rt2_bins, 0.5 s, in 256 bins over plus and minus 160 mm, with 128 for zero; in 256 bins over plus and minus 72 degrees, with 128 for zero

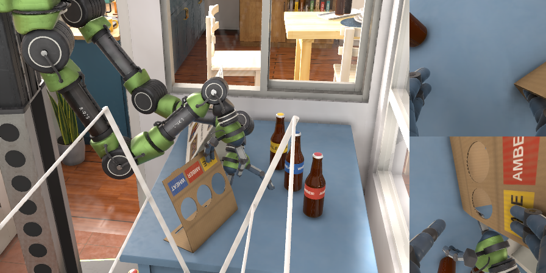R 532 -199 988, -15 11 -98, -78 60 19, 88, tips 0 -53 146, 12 51 147, -12 52 147. L 619 -147 837, 37 -48 -80, -92 -27 -27, 126, tips 0 72 145, 12 -71 146, -12 -71 146. Camera 458 -1431 1730, 1 89 -46, 100 -3 -3

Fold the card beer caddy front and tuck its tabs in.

0 86 158 79 128 126 130 76 128 128 128 128 128 128 128 128 128 128 128 128 128 128 128 31 128 128 129 128 128 128 128 128 128
